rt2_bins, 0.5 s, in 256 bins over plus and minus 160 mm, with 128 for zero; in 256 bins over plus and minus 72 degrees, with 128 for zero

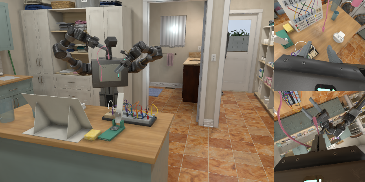R 565 -71 528, 17 87 -47, -92 31 23, 3. L 587 7 355, 11 -74 -66, -99 -15 0, 54. Base. Camera 2258 -195 631, -95 20 -25, 21 98 0

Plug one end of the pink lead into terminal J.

0 128 128 128 128 128 128 247 128 128 128 128 128 128 131 128 128 128
